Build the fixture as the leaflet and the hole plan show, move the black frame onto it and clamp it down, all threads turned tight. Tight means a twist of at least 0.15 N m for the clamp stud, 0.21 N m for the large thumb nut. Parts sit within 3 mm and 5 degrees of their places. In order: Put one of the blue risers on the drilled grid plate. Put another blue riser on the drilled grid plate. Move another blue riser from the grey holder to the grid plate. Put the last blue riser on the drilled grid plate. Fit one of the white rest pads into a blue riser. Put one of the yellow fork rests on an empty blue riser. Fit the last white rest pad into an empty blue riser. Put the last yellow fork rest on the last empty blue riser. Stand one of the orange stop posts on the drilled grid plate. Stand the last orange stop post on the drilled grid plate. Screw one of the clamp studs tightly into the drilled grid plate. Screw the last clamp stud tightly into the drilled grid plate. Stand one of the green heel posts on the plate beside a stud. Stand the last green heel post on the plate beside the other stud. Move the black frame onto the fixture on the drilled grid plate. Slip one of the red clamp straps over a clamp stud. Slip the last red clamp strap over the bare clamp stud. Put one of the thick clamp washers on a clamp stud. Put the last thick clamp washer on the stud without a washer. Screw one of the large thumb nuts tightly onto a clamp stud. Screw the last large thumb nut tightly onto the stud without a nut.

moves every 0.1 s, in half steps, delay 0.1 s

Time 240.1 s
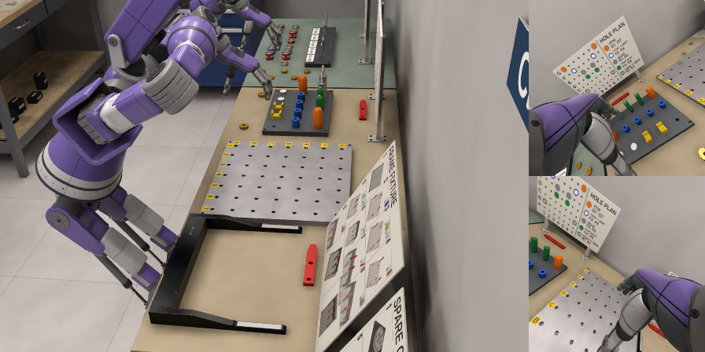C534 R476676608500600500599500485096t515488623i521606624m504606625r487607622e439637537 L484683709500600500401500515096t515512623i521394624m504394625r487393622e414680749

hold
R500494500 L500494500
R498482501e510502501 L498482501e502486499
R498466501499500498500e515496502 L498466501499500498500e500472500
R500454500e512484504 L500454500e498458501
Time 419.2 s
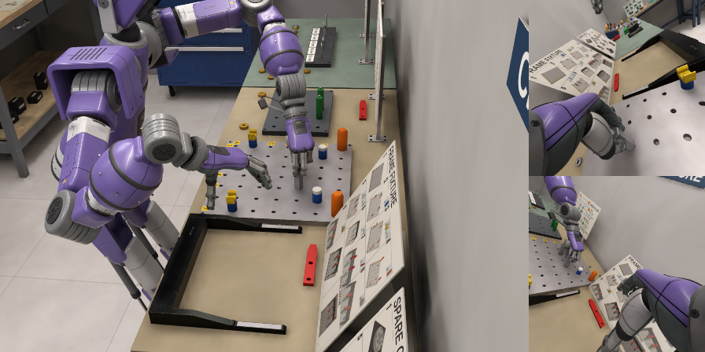C534 R474676492516598508588483543096t515488623i521606624m504606625r487607622e392681483 L508721579500600500483500599014t515469624i524442625m507438625r490458557e485634663

L504498500500570500500e497610507
L504498500500580500500e498594473
L504498500501594502500
L504498500501606502500
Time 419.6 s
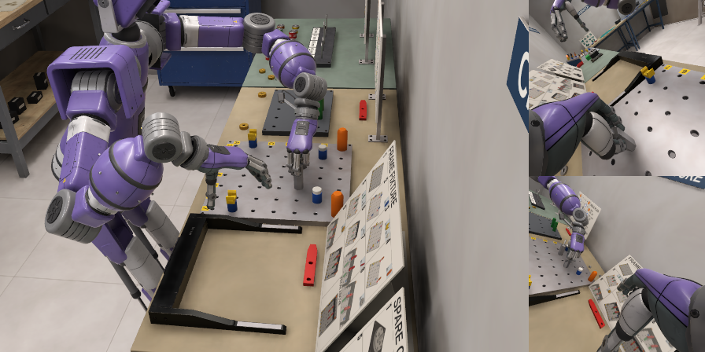C534 R474676492516598508588483543096t515488623i521606624m504606625r487607622e392681483 L508721579501600501537499593014t515469624i525441625m507438625r490457556e485655664

L503498498498610501500
L503498498500612500500e498498367
L501498497503610501500
L501498497503594501500
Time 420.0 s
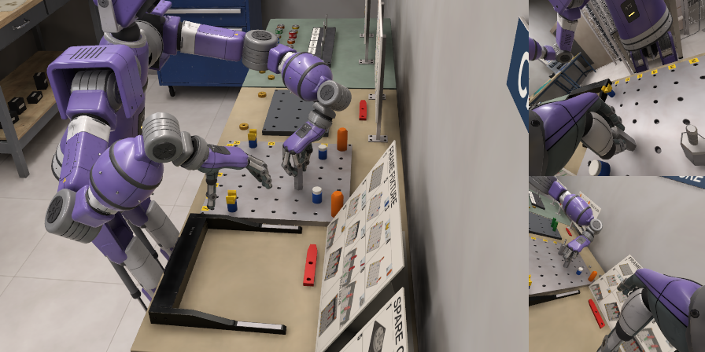C534 R474676492515599507588483543096t515488623i521606624m504606625r487607622e392681483 L508721579501600499593500536014t516469624i525441625m507438625r490457556e486659641

L501496497503554501500
hold
hold
hold
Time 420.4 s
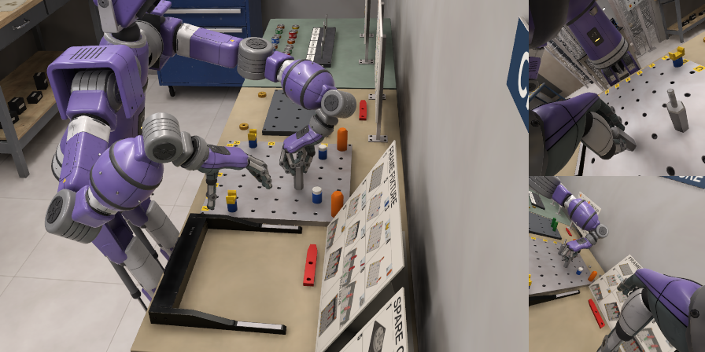C534 R474676492515599508588483543096t515488623i521606624m504606625r487607622e392681483 L509721579500600500600500502014t516469624i525441625m507438625r490457556e483659624

Lt502480493i497510497m499511496
L501498497500500500500t500495499i499502499m500503499
Lt500501500i500499500m500499500
Lt500502500m500499500
L499500498501496502500t500502500i500499500m500499500
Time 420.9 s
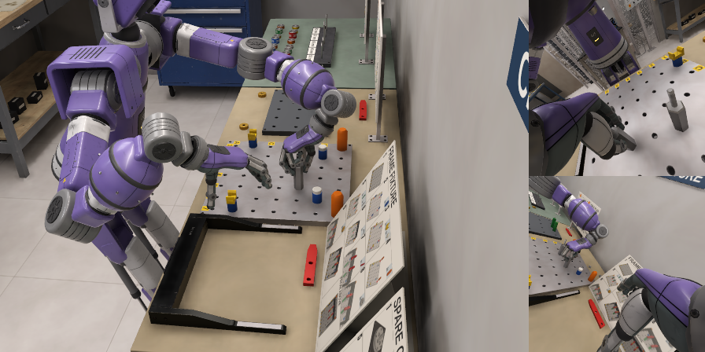C534 R474676492516598508588483543096t515488623i521606624m504606625r487607622e392681483 L509721579500600499600500502018t516470624i525439626m507436626r490457556e483659624

L499500498501486502500t499502500i500499500m500498500
L500500500502452499500t499506499i500492499m500494499r500501502e518500560
L499500503502418499500t499506499i499491499r500501505
L500500504500402500500t499504500i499492499m499497500r500501505e517504623
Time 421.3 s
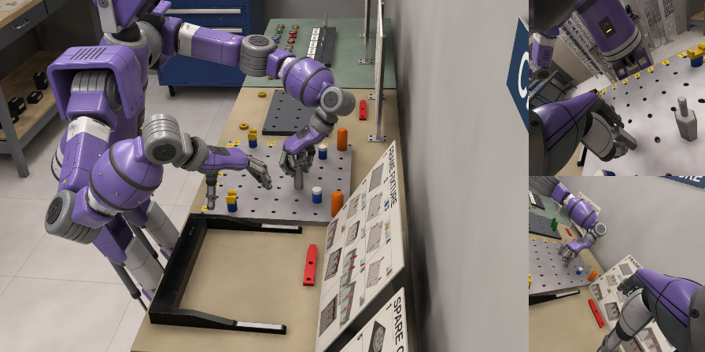C534 R474676492515598508588483543096t515488623i521606624m504606625r487607622e392681483 L509721578501600501597499526026t516474624i525434625m507432625r490458557e484659630

L499500503498396501500i499497500r500501506
L498498501498398501500t500499501i499501501r500501505e497496614
L498498501498398501500r500501504
L499498503498406501500t500499500r500501503e490476583
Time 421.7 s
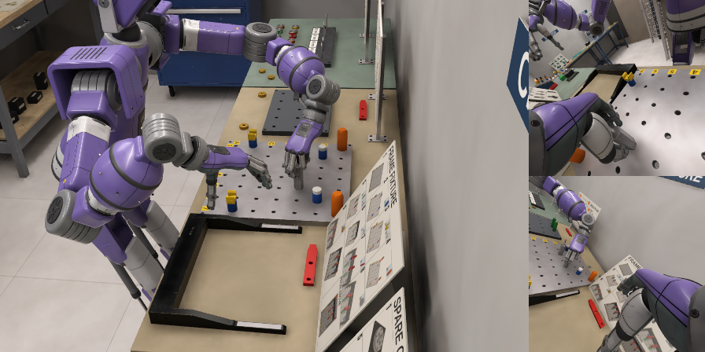C534 R474676492516598508588483543096t515488623i521606624m504606625r487607622e392681483 L509721579501600501552498585032t515477624i524429625m506431625r490459564e486659655

L499500503498410501500e493454561
L500500500497422499500r500500501
L500500500497436499500e499446517
L498502501498444501500
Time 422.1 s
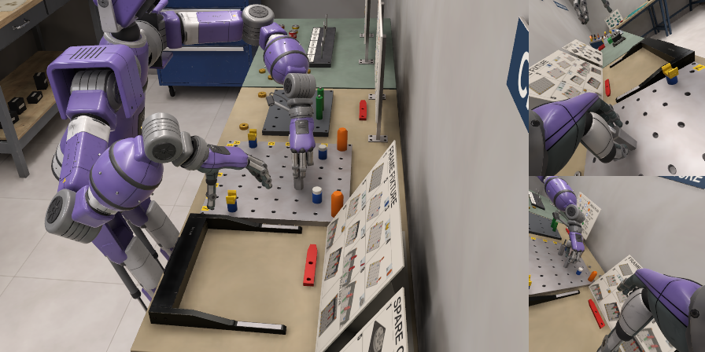C534 R474676492516598508588483543096t515488623i521606624m504606625r487607622e392681483 L509721579500600501493499600031t515476624i523430626m506431625r490460566e484650668

L498498501498444501500e502454496
L497500499500442500500
L499500498500438500500
L502498499500432500500
